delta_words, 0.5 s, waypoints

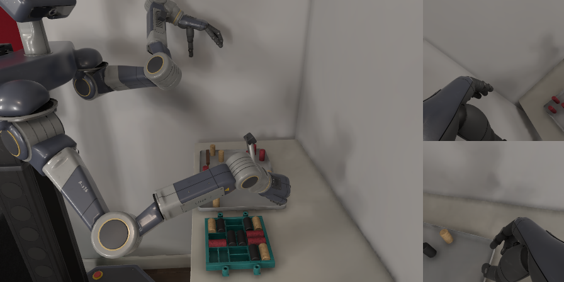R 159 526 711, -9 78 62, 100 9 4, 16, tips 15 25 125, 15 68 126, 6 43 74, -10 40 66, -21 39 60. L -27 183 1131, 31 95 10, -95 30 8, 96, tips 15 12 123, 21 -106 124, 4 -106 125, -13 -107 122, -28 -104 102. Base. Camera 1471, -1 45 89, 100 2 0

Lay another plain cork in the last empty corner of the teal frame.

R right 30 down 16 away 151 tipaway 4 ccw 1 tipright 5 open 1t500500500i500500500m500500499r500500500l501500499 L away 1 B500500500
